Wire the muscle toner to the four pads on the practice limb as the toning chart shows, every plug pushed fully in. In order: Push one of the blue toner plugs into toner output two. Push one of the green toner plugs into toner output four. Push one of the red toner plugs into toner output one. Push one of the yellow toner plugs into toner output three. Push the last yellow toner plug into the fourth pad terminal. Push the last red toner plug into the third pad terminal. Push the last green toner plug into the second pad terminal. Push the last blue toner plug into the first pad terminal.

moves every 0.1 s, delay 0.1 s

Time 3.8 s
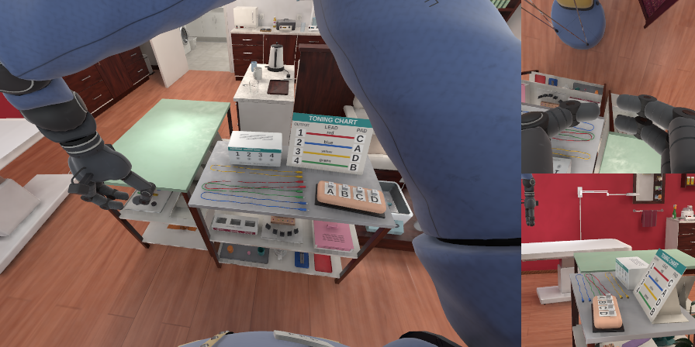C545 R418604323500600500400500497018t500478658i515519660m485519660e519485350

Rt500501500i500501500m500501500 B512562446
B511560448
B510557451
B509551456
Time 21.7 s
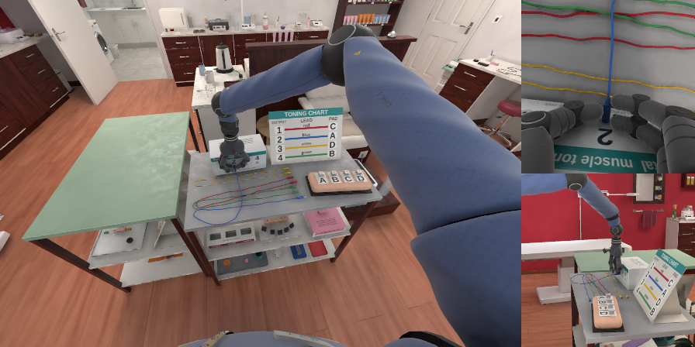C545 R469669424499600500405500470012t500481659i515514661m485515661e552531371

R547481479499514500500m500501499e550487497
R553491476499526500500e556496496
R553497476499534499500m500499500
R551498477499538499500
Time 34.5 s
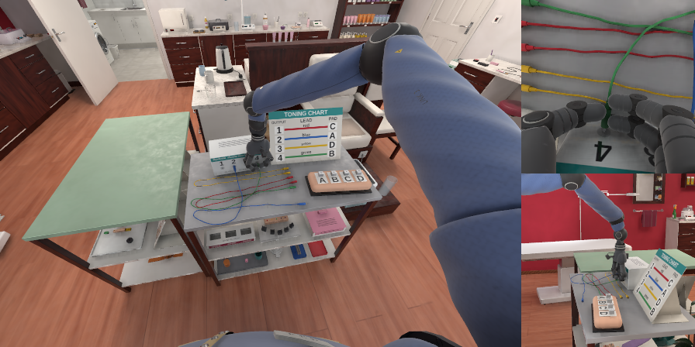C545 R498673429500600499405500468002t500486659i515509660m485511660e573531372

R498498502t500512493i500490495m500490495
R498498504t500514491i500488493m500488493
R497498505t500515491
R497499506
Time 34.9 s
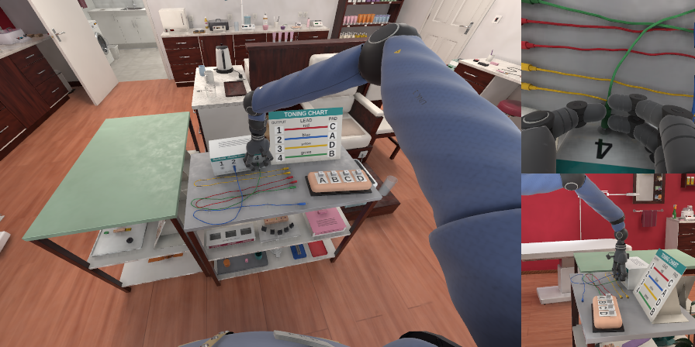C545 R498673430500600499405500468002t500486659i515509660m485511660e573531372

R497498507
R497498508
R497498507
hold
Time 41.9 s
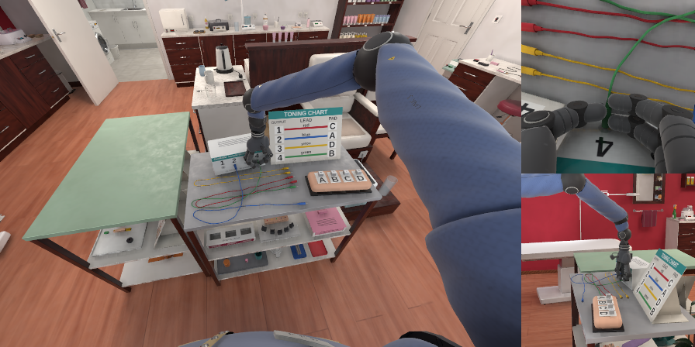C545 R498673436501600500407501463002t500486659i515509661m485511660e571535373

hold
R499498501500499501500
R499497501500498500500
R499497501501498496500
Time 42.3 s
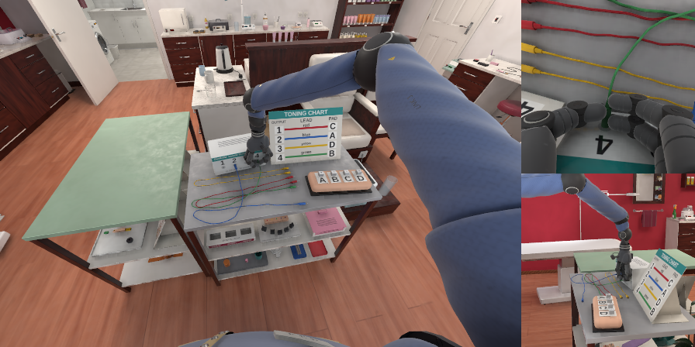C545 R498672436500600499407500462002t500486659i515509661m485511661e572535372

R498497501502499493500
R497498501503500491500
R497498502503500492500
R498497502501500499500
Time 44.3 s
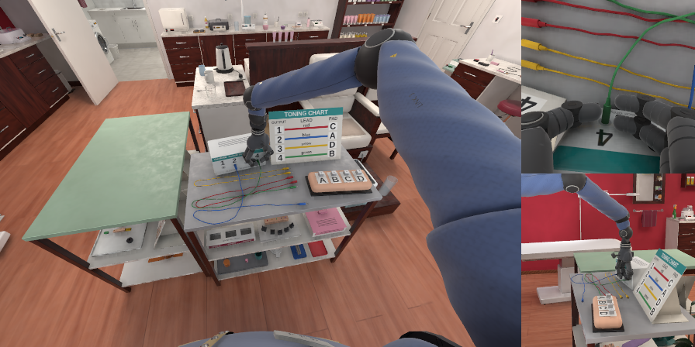C545 R498670436500600499408500461018t500479659i515519660m485519660e572533372

R528480479500528500500
R531492477500538499500e542506493
R531498477499542499500e539511493
R530498476499543500500e541511491
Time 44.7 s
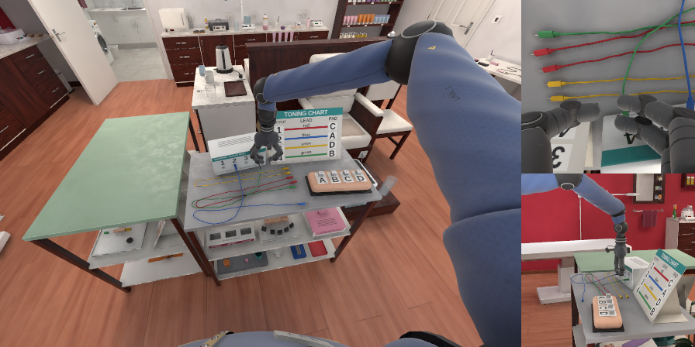C545 R511662427500600500400500507019t500478658i515520660m485520660e594531368

R531498476499543500500
R531497476500543500500
R531497476500543499500e540514487
R531497476499543499500e537510486
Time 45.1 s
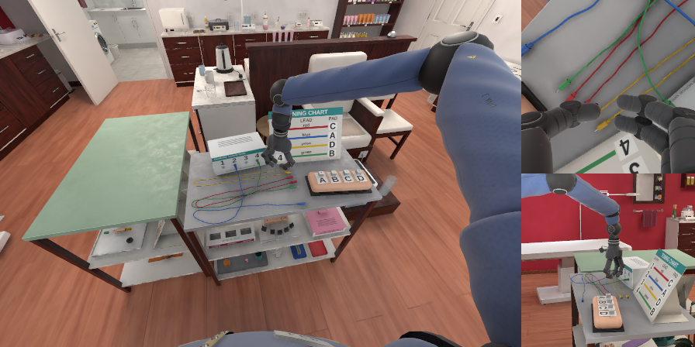C545 R524661418500600501425499566019t500478658i515520660m485520660e613535363

R531497476499543500500e535509485
R530499478499540500500
R524506482499529500500
R517514486499516500500
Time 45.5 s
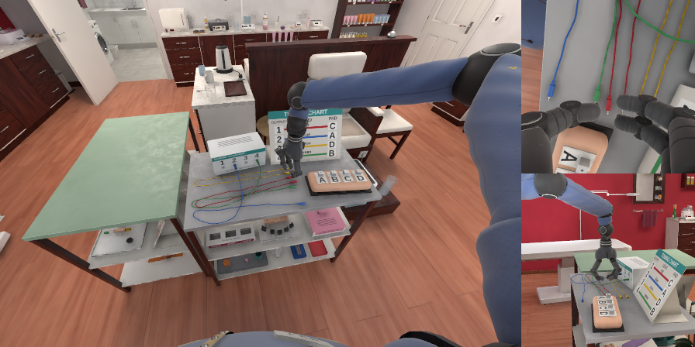C545 R538661409500600500476500597019t500478658i515520660m485520660e627539356

R508511492500506500500
R501504497500501499500
R499499499500500499500
hold
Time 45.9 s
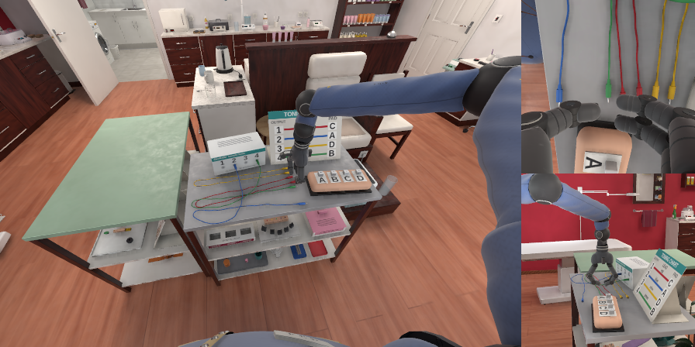C545 R541665406500600500485500599019t500478658i515520660m485520660e629542355

hold
R499498499
hold
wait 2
R498498499
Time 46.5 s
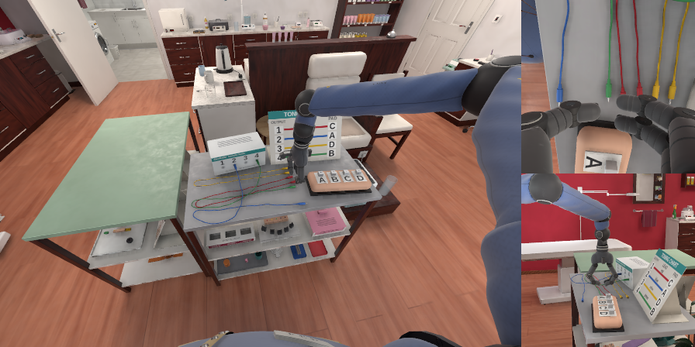C545 R541665406500600500485500599019t500478658i515520660m485520660e629542355

hold
hold
hold
R497507498502500500500
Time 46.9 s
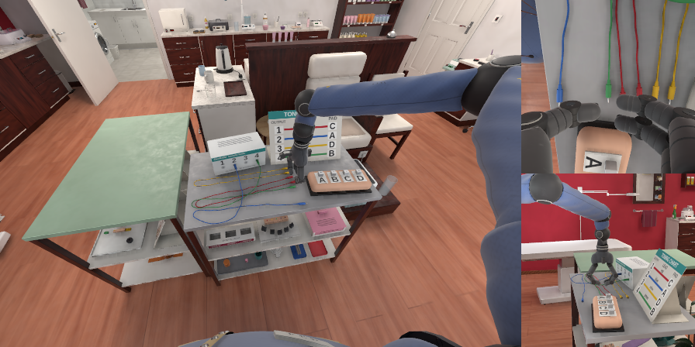C545 R541665406500600500485500599019t500478658i515520660m485520660e629542355

R494517497503499501500
R492527496505498501500e503516500
R492532496507497501500e502518500
R494529496506498501500
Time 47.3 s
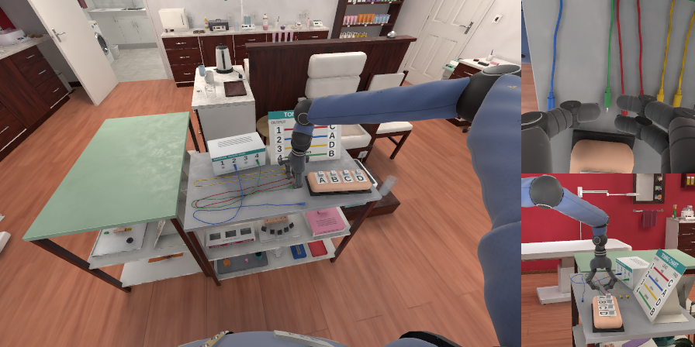C545 R538676405499600507482493598019t500478658i515520660m485520660e629548356

R496524496504499501500
R498514498t500501500
R499508498
R500503495
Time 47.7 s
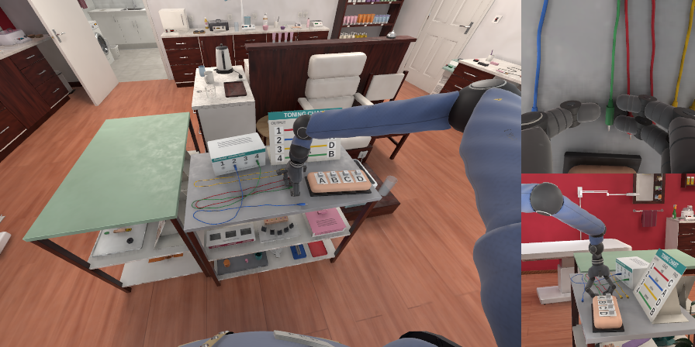C545 R537684405498599510481490598019t500479658i515520660m485520660e629554356

R500502490
R501500488497500499500
R501499489495500499500
R500499490495500499500
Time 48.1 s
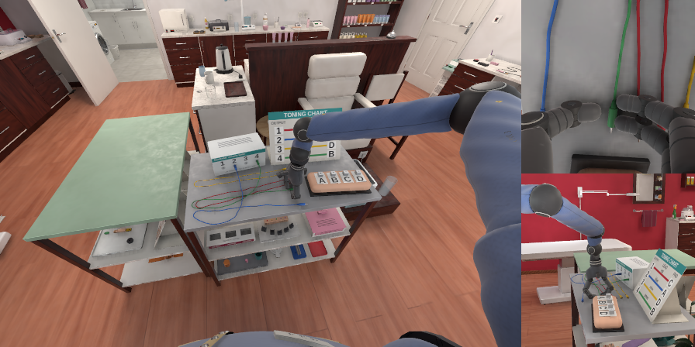C545 R538685401498600507481493598018t500479658i515520660m485520660e630554356

R501499489e499499501
R501499488497500499500m500499501
R501498489496500499500
R500499493
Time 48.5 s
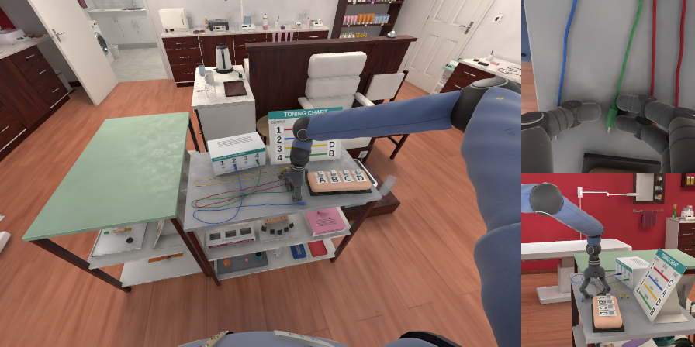C545 R539684396500600502481498598018t500479658i515520660m485520660e630553356

R500498497498500500500
R500488500
R501476505500499500500
R503472515500496500500
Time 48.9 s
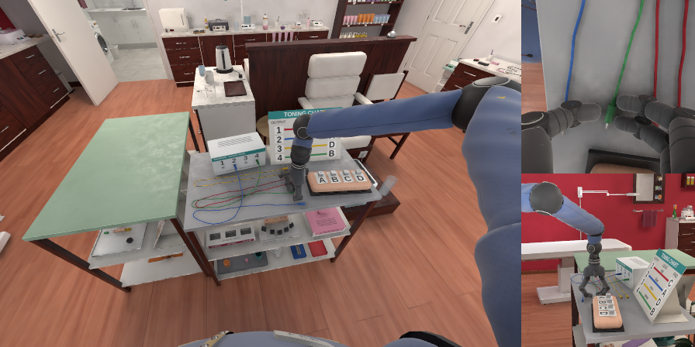C545 R539681396499600500481500598018t500479658i515520660m485519660e630552355

R506474524500493500500e497483501
R507476528500492499500e493482503
R507478529500493499500e494487503
R507479527500494500500e493490503
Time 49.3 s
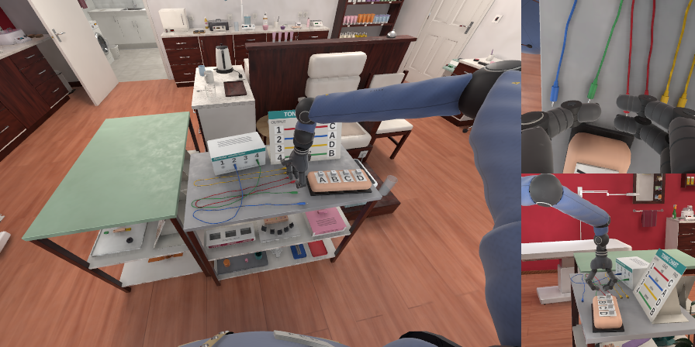C545 R543669408500600500470500595018t500479658i515520660m485519660e629543356

R506482523500495500500e495490502
R503489514
hold
R499498499
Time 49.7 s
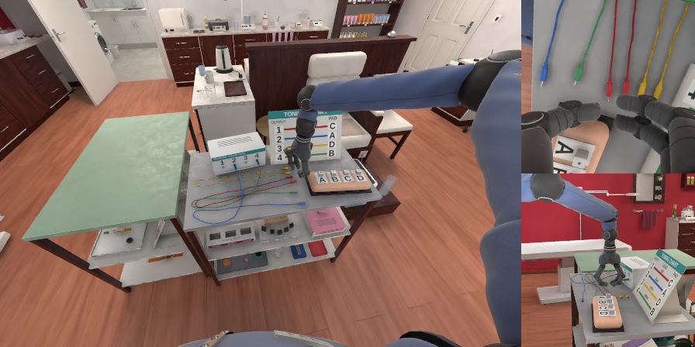C545 R544665415500600499466500594018t500479658i515520660m485519660e627540356

hold
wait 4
R500499499
hold
hold
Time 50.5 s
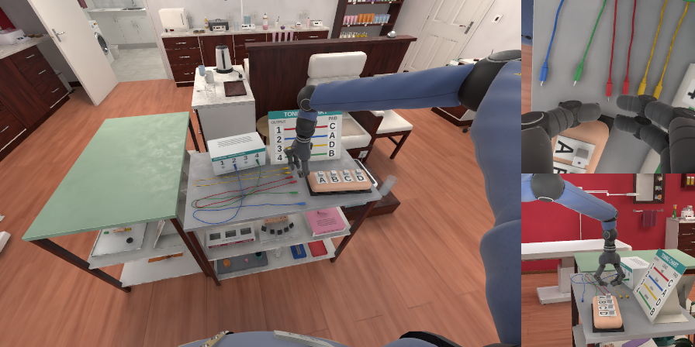C545 R545665415500600500466500594018t500479658i515520660m485519660e627540356

hold
R496509497502500500500
R492521495505500501500
R490532494507501502500
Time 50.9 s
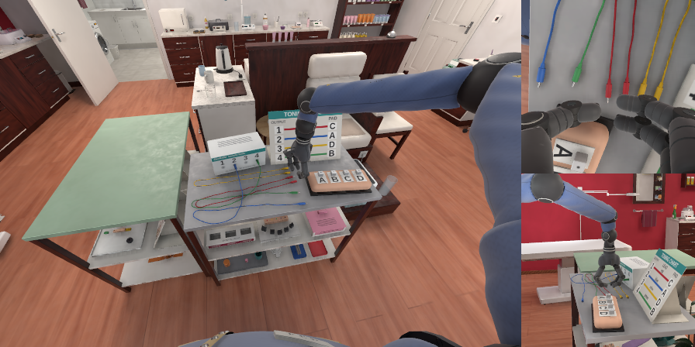C545 R543669414499600503466497594018t500479658i515520660m485519660e628543356

R491534494508502502500e508525497
R494529494505501502500e504519500
R496520497
R497512499
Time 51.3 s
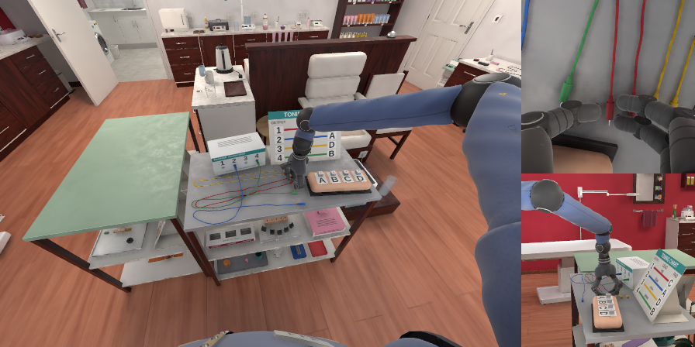C545 R540683413497599510468490594018t500479658i515520660m485519660e629552356

R498508498
hold
hold
Rm500501499
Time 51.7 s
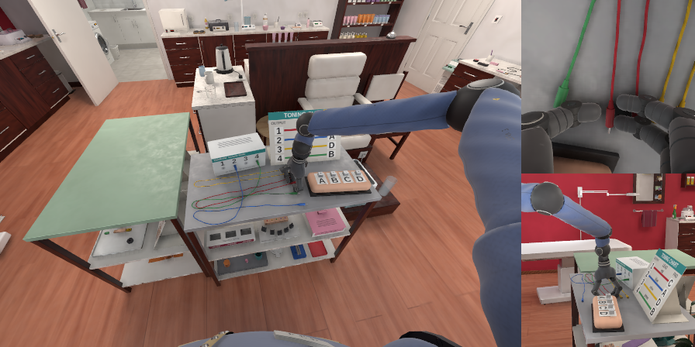C545 R540685413496599510468490594018t500480658i515520660m485519660e629553356

Rm500501500
Rt500499501
R499499499
hold
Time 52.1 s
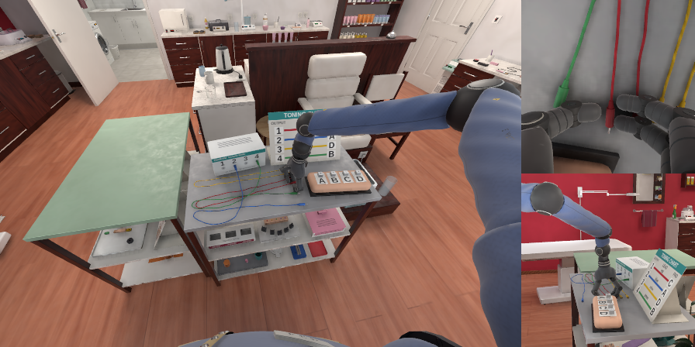C545 R540685413496599510468490594018t500479658i515520660m485519660e629553356

hold
R499500500t500503500i500496500m500496500
R498500501t500504500m500495500
R498500502t500504500i500496500m500495500
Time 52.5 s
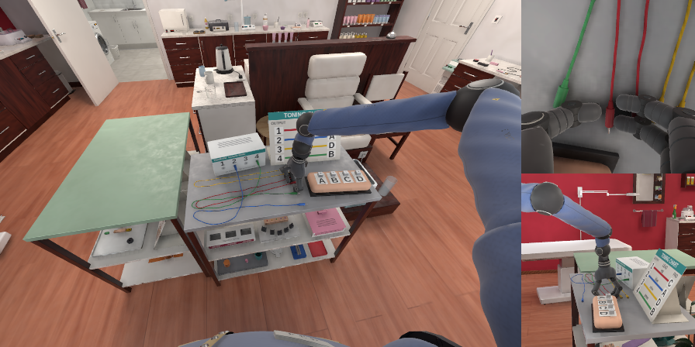C545 R540686413497599510468490594015t500481658i515518660m485518660e629553356

R498500502t500504500i500495500m500495500
R499500501m500496500
Rt500503500i500495500m500496500
Rt500498500i500495500m500501501
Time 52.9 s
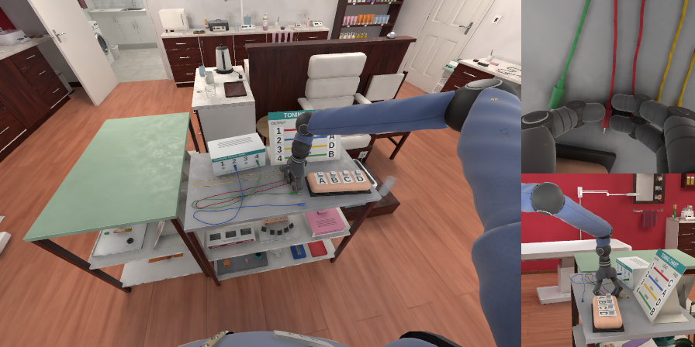C545 R540685414496599510468489594005t500485659i515513660m485512659e628553357

Ri500495500
Rt500502499i500499499m500499500
R499500499t500504498i500500499m500497499
R499495499
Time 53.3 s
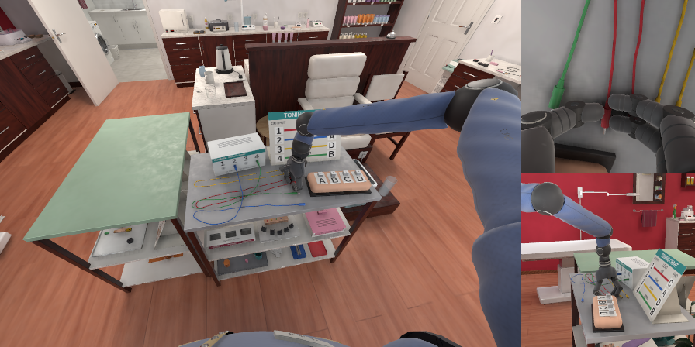C545 R540685414496599510468489594004t500485658i515510659m485512660e628553357

R497487499t500503499
R487472497t500503499i500499499
R475461495500496499500t500504499i500498499e486478507
R461461493500484498500t500504498i500497499m500497499e473474513
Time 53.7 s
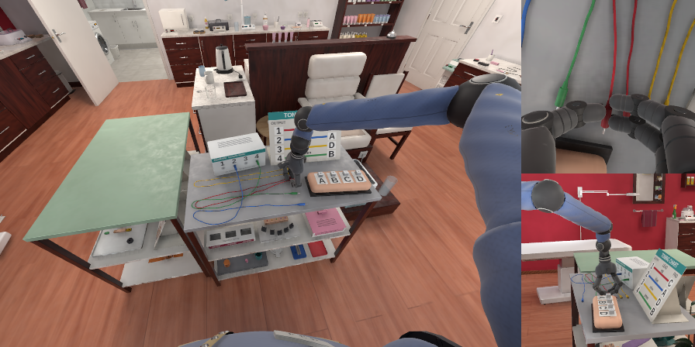C545 R535675413496599510466489593004t500486658i515511659m485512660e626548357

R451467493499471497500t500505498m500496499
R447476492498464496500t500505497i500496498m500495498
R446483493498462496500t500506497i500495498e450483519
R445489492498461496500m500494497e450484517
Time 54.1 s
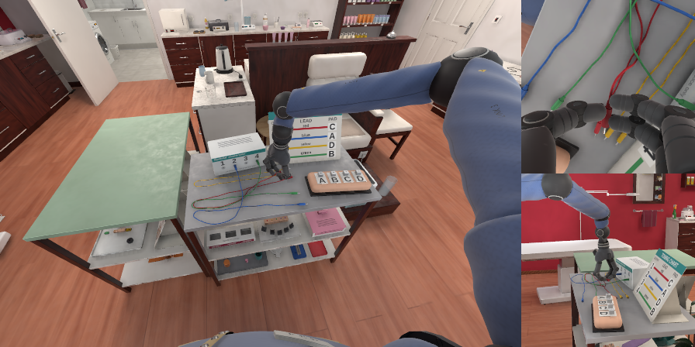C545 R517665411497600507430493571003t500486659i515511660m485512660e614540363

R445492491498461497500e448487515
R445496491498461498500t500508496i500494497m500493497e448491513
R444499491498461498500e444495512
R444501492498461498500e442497510
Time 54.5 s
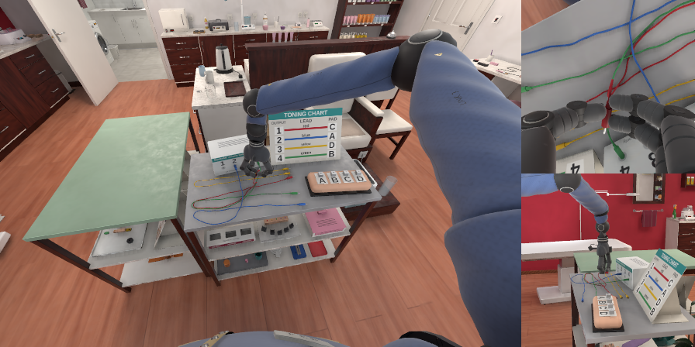C545 R493663407498600503402498520003t500486659i515510660m485512660e591534369

R444503492498462499500t500509495m500492496e443496507
R444506492499466500500t500509494i500493496e442500505
R445509492499472500500e444505503
R461517499499483500500e457514502
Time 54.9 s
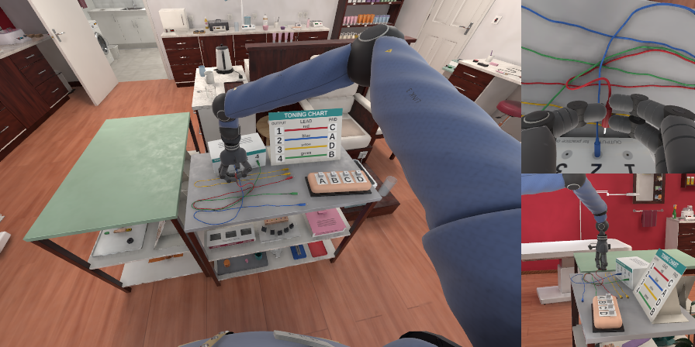C545 R467667403500600499407500463003t500486659i515510660m485512660e560532372

R479523506e474520502
R493517506
R498506502
hold
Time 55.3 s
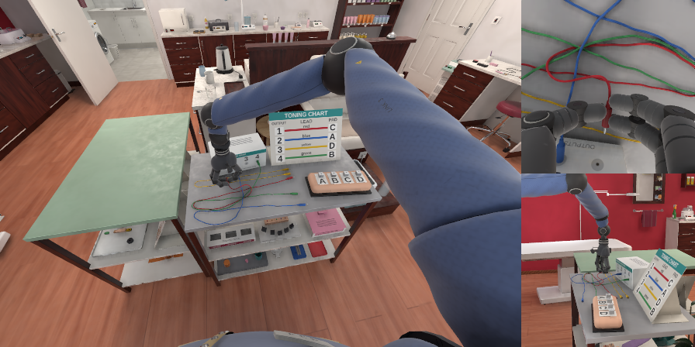C545 R462674405500600498409499458003t500486659i515510660m485512660e553537372

hold
R499498499501500500500
hold
R499499500
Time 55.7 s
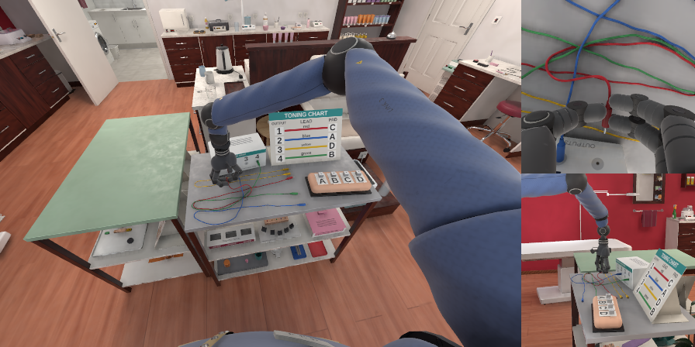C545 R461674405500600499409499458003t500486659i515510660m485512660e553537373

R498499504500501500500
R496499509501502500500
R494499514501503500500t500510494m500491495
R493499516501503500500
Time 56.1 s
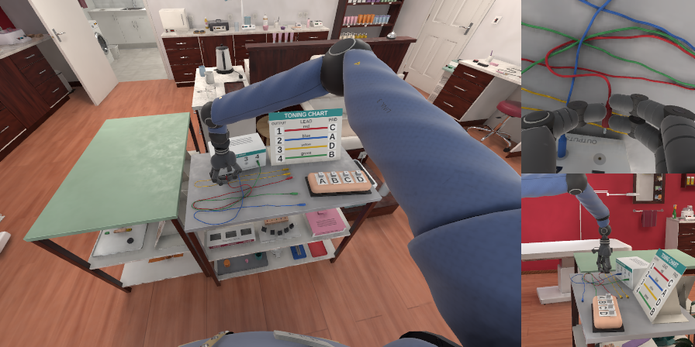C545 R460674409500600500408500460003t500486659i515510660m485512660e551538373

R494499516501502500500
R494499514
R495498511501501500500
R496498509
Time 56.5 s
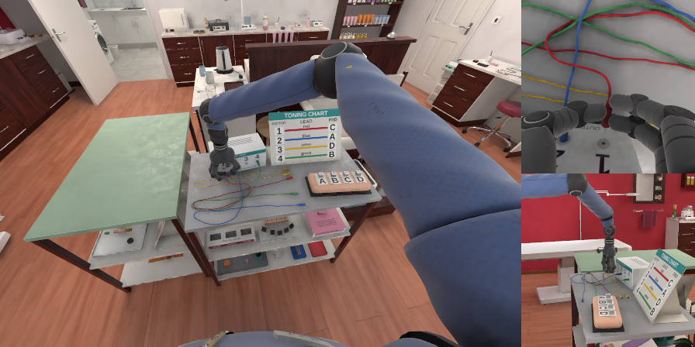C545 R458674415500600500407500463003t500486659i515510660m485512660e548540372

R497499508
R497499507
R497499506
R497499504
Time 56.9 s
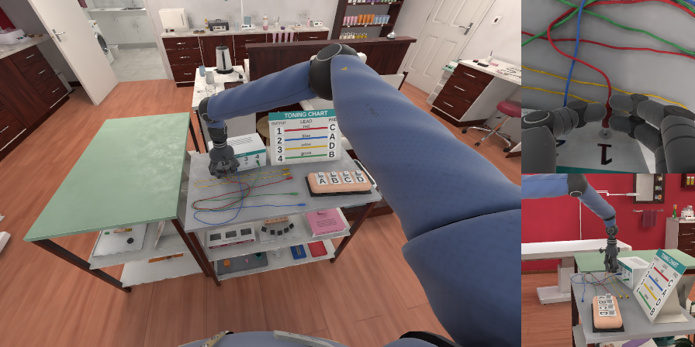C545 R457674419500600501407500463002t500486659i515510660m485512660e545541372

R497498503
R498498502
hold
hold
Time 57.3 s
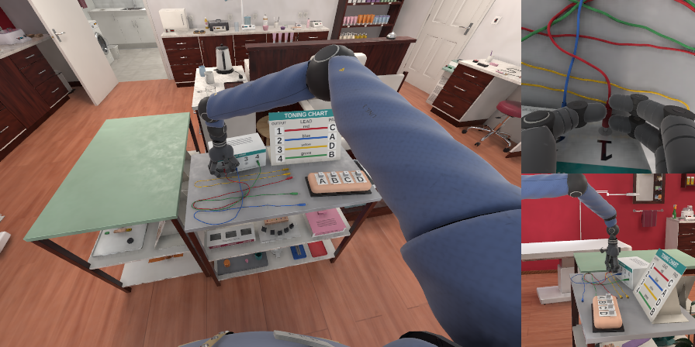C545 R456674420500600501407500463002t500486659i515510660m485512660e545541372

R498498502t500512493i500491495m500490495
R497498504t500514491i500489494m500488493
R497498505m500487493
R497498505t500515491
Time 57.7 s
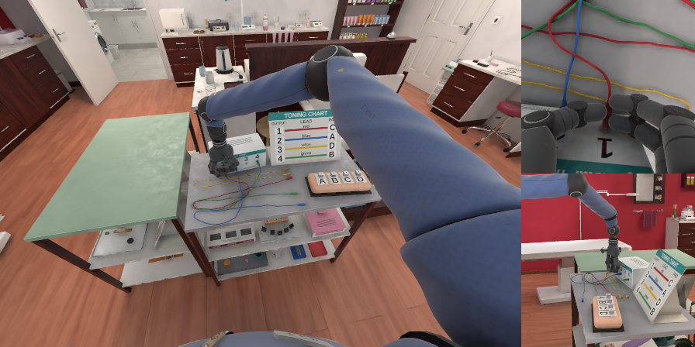C545 R456674421500600501407500463002t500486659i515510660m485512660e543541372

R496498507i500488493
R496498508
R497498507
hold
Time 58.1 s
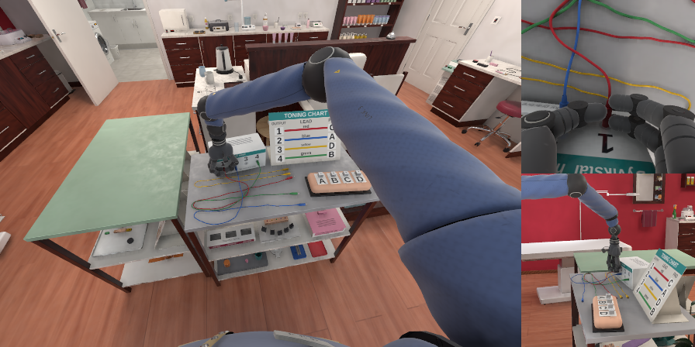C545 R455674423500600500407500463002t500487659i515510660m485512661e542542372

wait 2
R499498501500500500500t500513491i500490494m500488493
R499498499t500505495i500498497m500496496
Rt500496499i500506499m500505499
R499497499t500492500i500510500m500508499
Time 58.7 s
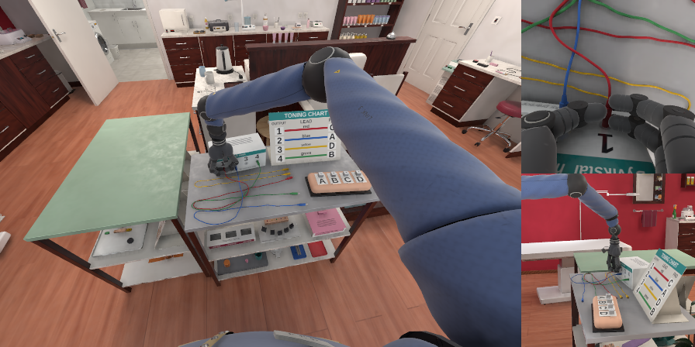C545 R455674422500600500407500463003t500486659i515510660m485512660e542542372

R499490499t500492501i500510501m500509501
R502483497i500506501m500505501
R516476492t500498500
R531474485500502499500
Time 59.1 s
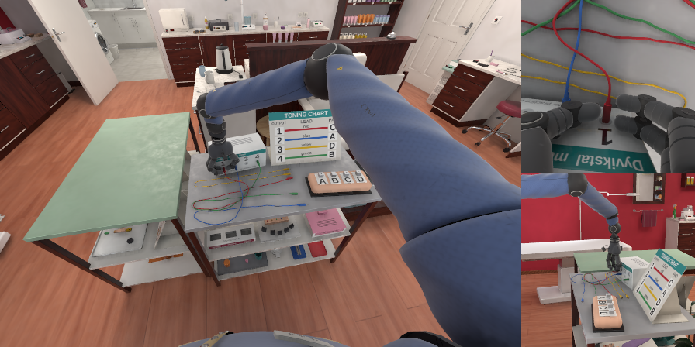C545 R456671422500600501407500463019t500479659i515520660m485520660e544539372

R546482482499512500500t500501500i500499500e549487501
R554492482499524500500e558497500
R558498485499532500500e560508499
R557498488499536500500e560511496
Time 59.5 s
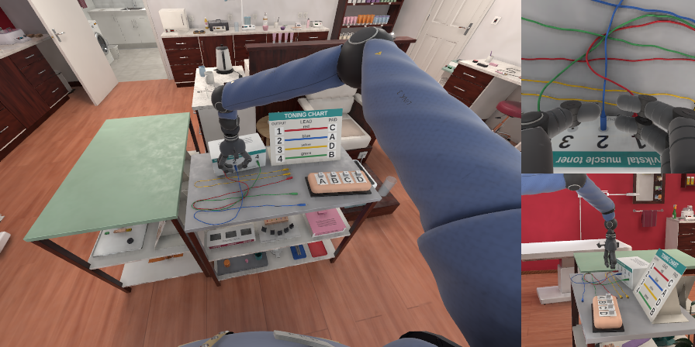C545 R474663416500600501402500480019t500479659i515520660m485520660e565533373

R557498492498538500500e555512494
R556497495498538500500e554510491
R556497499499538499500e552509489
R556497501499538499500e548511488
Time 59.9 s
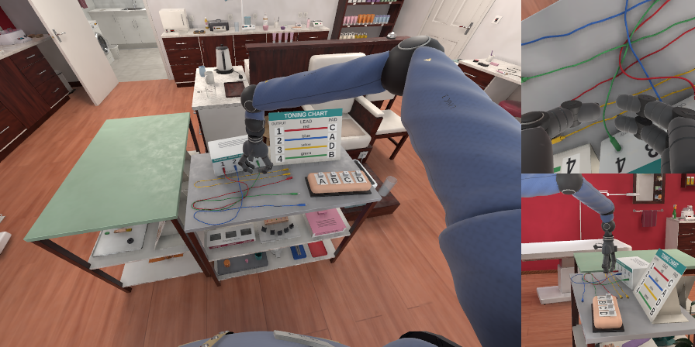C545 R501663413499600500409499541018t500479659i515519660m485520660e596537368

R556497505499537499500e544508487
R556498509499537499500e538495486
R555498514499535499500e534494486
R551497518500531500500e528500488
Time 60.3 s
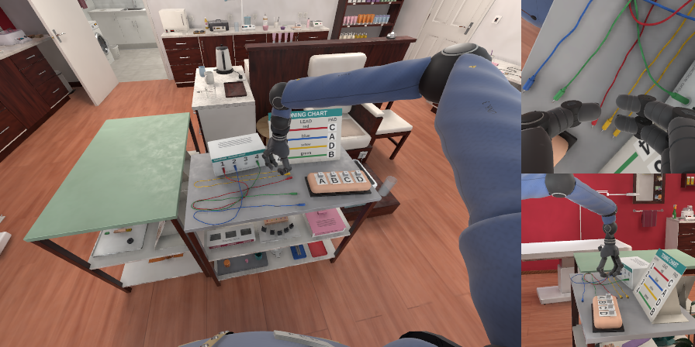C545 R526662417500600500445500583018t500479659i515519660m485520660e614537362

R539506515500519500500
R524514510500507499500
R510512505
hold
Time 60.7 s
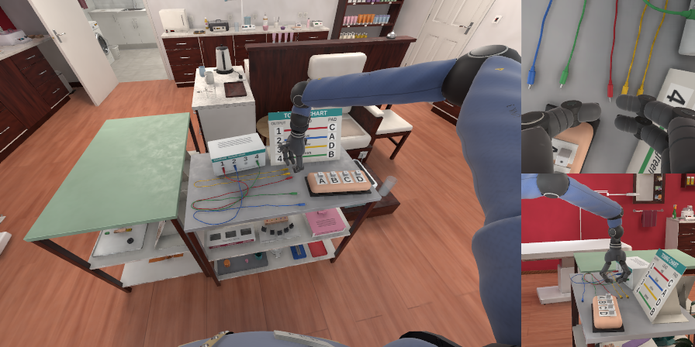C545 R540666423500600499466501594018t500479659i515519660m485520660e619539360

R499499499
hold
hold
hold
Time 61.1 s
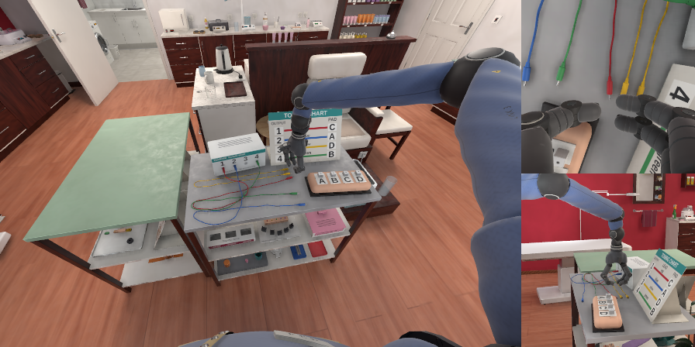C545 R541666423500600499466501594018t500479659i515519660m485520660e620540360

R495507497502499501500
R492516495504498501500
R490526494506498502500
R489531494507497503500e504520499
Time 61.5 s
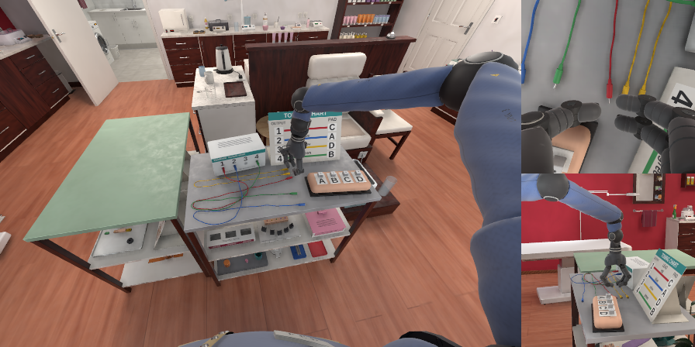C545 R539671422499600503464497593018t500479659i515519660m485520660e621544360

R491530495506497502500
R493524497
R496516497502500501500
R499508497
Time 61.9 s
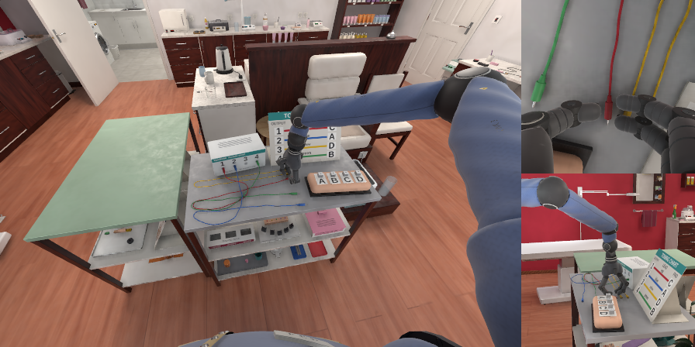C545 R536684421496600509462490592018t500479659i515519660m485520660e621551360

R501502495
R502501491500500500500
R503500489497500499500
R503499489495500498500
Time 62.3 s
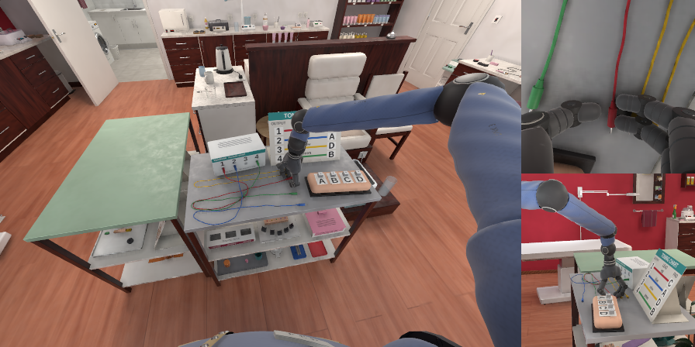C545 R536686419496599509462490592018t500479659i515519660m485520660e623551359

R503499490496500498500
R503499489497500498500m500499500
R503499489496500498500
R503498490496500498500e496498503
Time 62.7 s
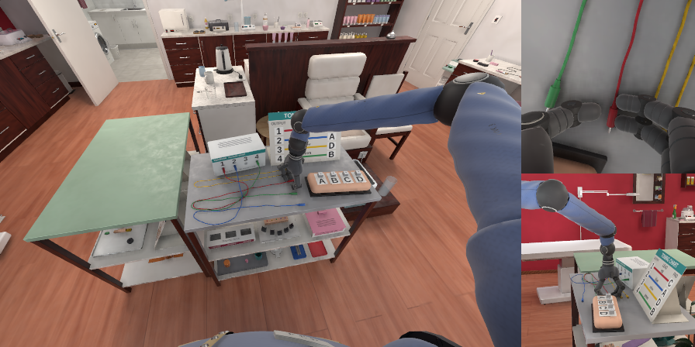C545 R538686414499600504462496592018t500479659i515519660m485520660e622551360

R502499493497500499500
R500498496
R499488500
R498477505500502500500
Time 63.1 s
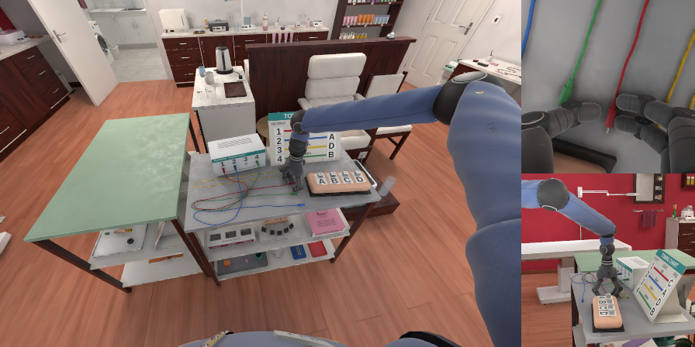C545 R539686412500600500462500592018t500479659i515519660m485519660e622550360

R497472514500504500500
R498474522500506500500e490487504
R497476527500507500500e486489506
R497477528500507499500
